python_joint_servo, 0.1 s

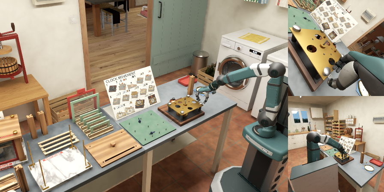R joints 69 0 126 17 0, 241 -423 108, 0 0 -100, 36 -93 0, 31, tips 15 23 124, 21 69 125, 4 69 125. Torso joints 471. Base. Camera 1505 781 1186, -45 -72 -53, -86 52 3
arm.servo_j([1.199, -0.001, 2.198, 0.303, 0.000])
arm.gripper.move(0.031)
arm.move_thumb(0.015, 0.023, 0.124)
arm.move_index(0.021, 0.069, 0.125)
arm.move_middle(0.004, 0.069, 0.125)
torso.move(0.471)
base.move(0.000, 0.000, 0.000)

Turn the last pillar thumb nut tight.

arm.servo_j([1.170, 0.037, 2.154, 0.308, -0.004])
arm.gripper.move(0.032)
arm.move_index(0.021, 0.070, 0.125)
arm.move_middle(0.004, 0.070, 0.125)
